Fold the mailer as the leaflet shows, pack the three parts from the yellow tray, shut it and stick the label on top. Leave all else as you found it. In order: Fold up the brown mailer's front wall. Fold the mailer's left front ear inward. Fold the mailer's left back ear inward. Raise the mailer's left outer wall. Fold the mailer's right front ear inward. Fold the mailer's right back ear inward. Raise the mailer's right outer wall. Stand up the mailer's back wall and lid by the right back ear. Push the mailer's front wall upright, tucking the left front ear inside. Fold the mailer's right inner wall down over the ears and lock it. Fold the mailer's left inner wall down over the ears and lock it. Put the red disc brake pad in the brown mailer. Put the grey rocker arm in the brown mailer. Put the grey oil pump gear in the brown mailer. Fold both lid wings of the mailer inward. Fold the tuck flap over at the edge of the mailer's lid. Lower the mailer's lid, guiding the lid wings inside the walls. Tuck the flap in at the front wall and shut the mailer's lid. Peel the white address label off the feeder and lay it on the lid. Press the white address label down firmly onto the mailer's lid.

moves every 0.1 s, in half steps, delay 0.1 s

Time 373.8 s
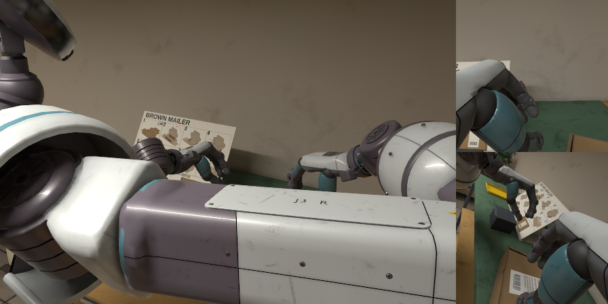C519 R550596445485596523449473581052t521522654i530594655m506595655e561536302 L500604498562574525486542410024t521464653i530420654m506420654e378653479

hold
hold
hold
hold
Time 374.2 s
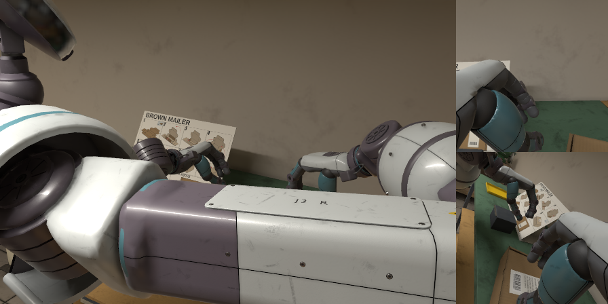C519 R550596445485596523449473581052t521522654i530594655m506595655e561536302 L500604498562574525486542410024t521464653i530420654m506420654e378653479

hold
hold
hold
hold
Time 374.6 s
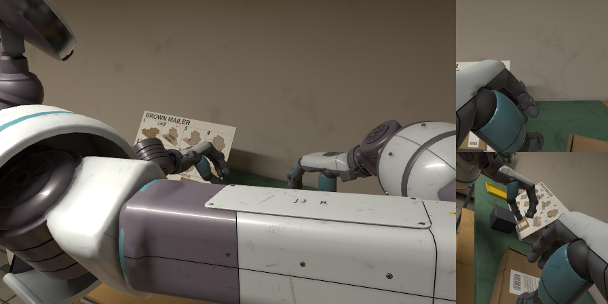C519 R550596445485596523449473581052t521522654i530594655m506595655e561536302 L500604498562574525486542410024t521464653i530420654m506420654e378653479

done
